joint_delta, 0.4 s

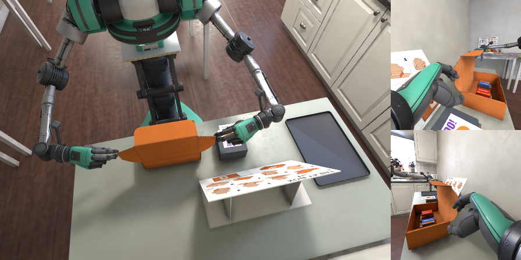R joints 42 43 -34 60 131 -75 -55, 530 -219 171, -19 75 -64, 64 59 50, 46, tips 15 16 124, 24 78 126, 6 77 125, -10 40 66, -21 39 59. L joints 54 36 -40 43 129 -84 -59, 552 214 171, -27 -71 -65, -59 65 -48, 46, tips 15 -16 124, 24 -77 125, 6 -77 125, -10 -40 66, -21 -39 59. Torso joints 317. Base. Camera 961 45 927, -51 8 -86, 21 98 -4

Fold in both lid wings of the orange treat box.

R451540495592528550510499t500500500i500500500m500499500r500500499l500500500 L437556495634534560529500t500500500i500500500r500500500l500499499 T501 B500500500
